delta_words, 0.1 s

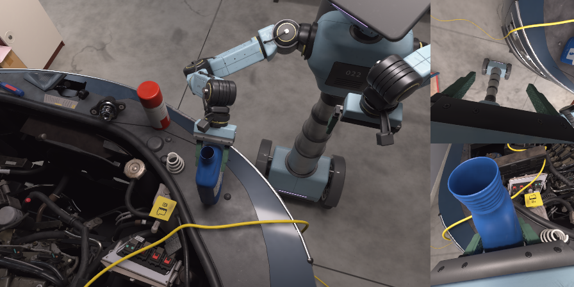R -54 834 360, -16 71 -69, -97 0 23, 63. L 307 690 371, 0 100 0, -96 0 28, 110. Camera 2163, -4 89 46, 100 5 0

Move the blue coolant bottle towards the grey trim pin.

R right 0 tipaway 0 close 9 L right 0
